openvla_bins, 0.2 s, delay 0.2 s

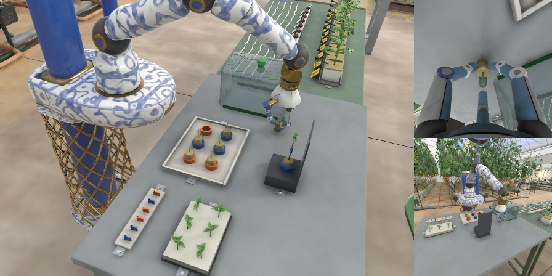R 245 -53 1116, -3 71 70, -16 -70 70, 22, tips 0 -20 146, 17 10 147, -16 9 146. Base. Camera 719, 3 -76 -65

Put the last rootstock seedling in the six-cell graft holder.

104 116 115 128 128 128 14 128 128 128 128 128 128 128 128 128 128 128 128
